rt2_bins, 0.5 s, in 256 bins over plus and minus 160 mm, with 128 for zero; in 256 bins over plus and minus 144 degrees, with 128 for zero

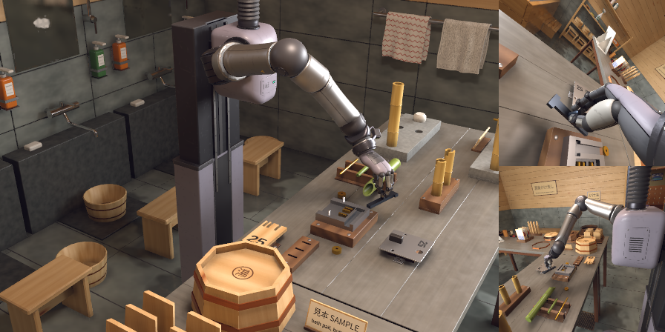R 542 -84 100, 12 3 -99, 91 -41 10, 5, tips 13 28 104, 20 45 105, 5 46 106, -8 36 47. Base. Camera 1026 -1450 874, -50 74 -44, 83 56 0

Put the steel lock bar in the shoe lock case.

0 101 72 124 129 125 139 255 128 128 128 128 128 128 128 128 128 128 128 128 128 128 128
